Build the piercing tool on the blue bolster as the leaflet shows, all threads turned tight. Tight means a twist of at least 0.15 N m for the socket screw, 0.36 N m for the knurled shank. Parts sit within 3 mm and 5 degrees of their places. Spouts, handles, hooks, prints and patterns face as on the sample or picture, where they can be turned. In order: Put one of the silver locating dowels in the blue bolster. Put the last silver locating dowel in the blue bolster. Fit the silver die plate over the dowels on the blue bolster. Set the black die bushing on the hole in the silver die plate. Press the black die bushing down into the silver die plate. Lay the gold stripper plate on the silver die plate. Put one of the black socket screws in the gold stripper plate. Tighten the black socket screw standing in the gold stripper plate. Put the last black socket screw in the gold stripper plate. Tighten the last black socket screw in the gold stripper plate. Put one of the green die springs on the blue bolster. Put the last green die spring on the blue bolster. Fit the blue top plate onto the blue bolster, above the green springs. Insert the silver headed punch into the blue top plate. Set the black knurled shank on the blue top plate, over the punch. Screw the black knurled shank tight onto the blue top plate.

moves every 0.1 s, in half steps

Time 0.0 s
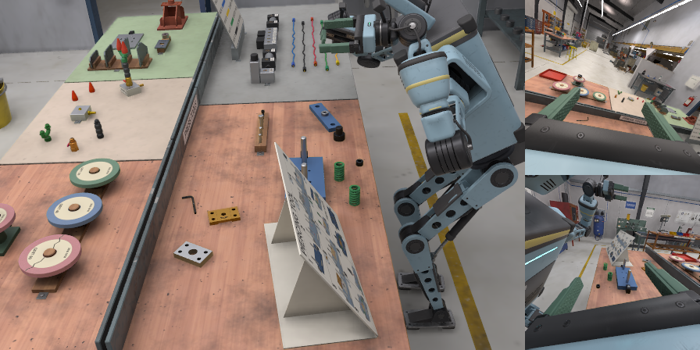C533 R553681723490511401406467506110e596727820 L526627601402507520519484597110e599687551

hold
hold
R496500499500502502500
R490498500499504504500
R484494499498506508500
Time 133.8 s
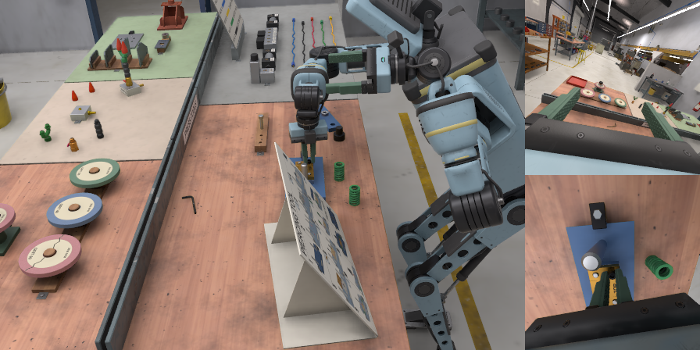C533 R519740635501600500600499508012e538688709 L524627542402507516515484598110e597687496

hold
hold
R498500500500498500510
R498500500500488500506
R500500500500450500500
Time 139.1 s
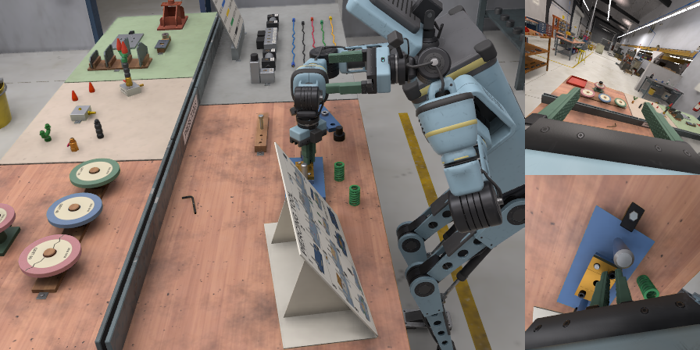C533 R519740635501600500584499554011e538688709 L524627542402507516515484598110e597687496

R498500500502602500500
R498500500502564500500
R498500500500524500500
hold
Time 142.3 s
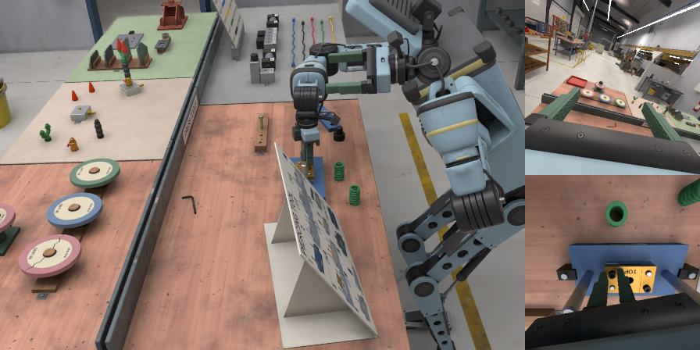C533 R518740635501600500526500403012e538685709 L524627542402507516515484598110e598687496

R500500500498480500500
R500500500500540500500
R500500500502588500500
R500500500502608500500
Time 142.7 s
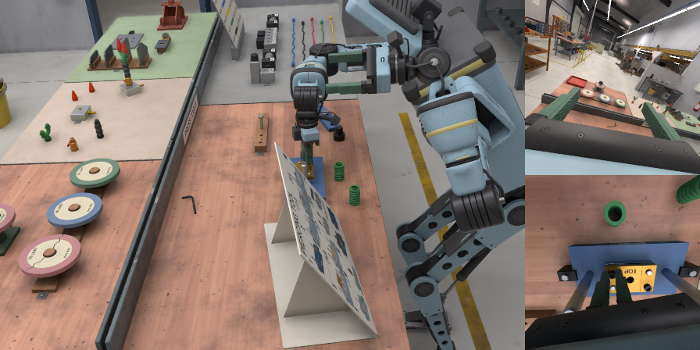C533 R518740635501600500504500400011e538686709 L524627542402507516515484598110e598687496

R500500500502610500500
R500500498500610500500
R500502498500612500500
R500502498502610500500
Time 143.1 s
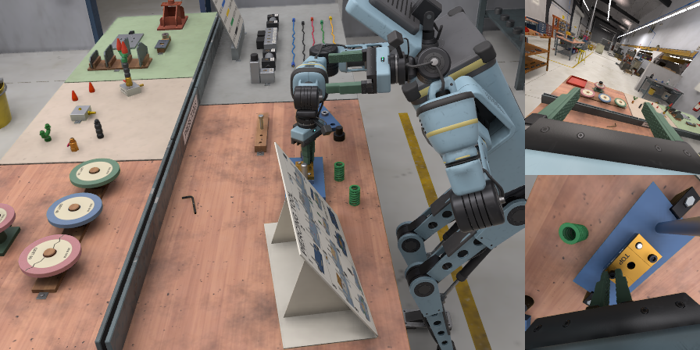C533 R518740635501600500429500430011e538686709 L524627542402507516515484598110e598687496

R500502498501610498500e501496498
R500502498500612498500
R500502498500612500500
R499502496500612500500
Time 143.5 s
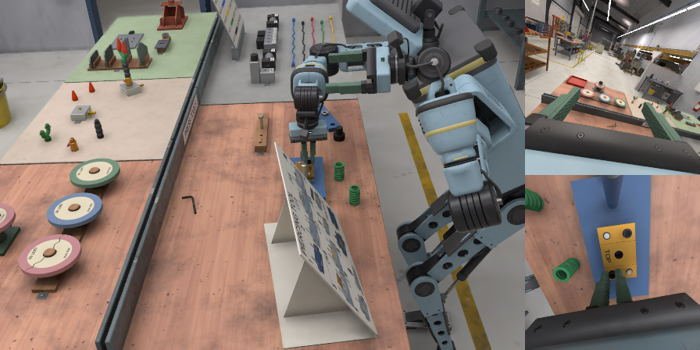C533 R519740635501600500400501506011e538686709 L524627543402507516515484598110e597688496

R499502496500610500500
R499502496500610500500
R497502497500612500500
R497502497500612500500
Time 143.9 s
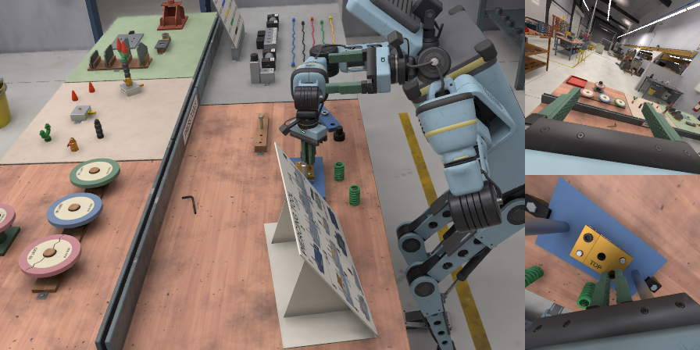C533 R519740635501600500437501578011e538687709 L524627542402507516515484598110e597687496

R498502499500612500500
R498502499500612500500e498496500
R498502499502610500500
R498502499502610500500
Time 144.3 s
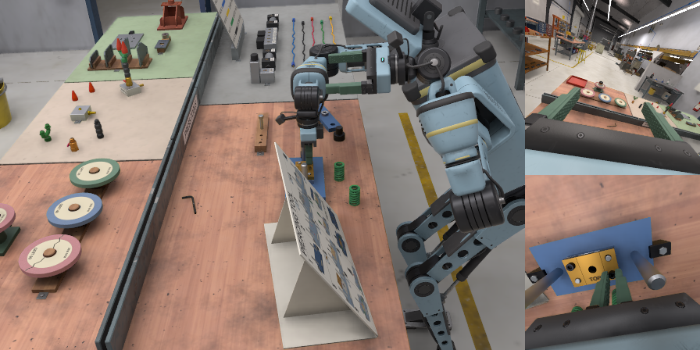C533 R519740635501600500516500599011e538687709 L524627542402507516515484598110e598687496

R498502499502612500500
R498502499500612500500
R498502500502612500500
R498502500502612500500
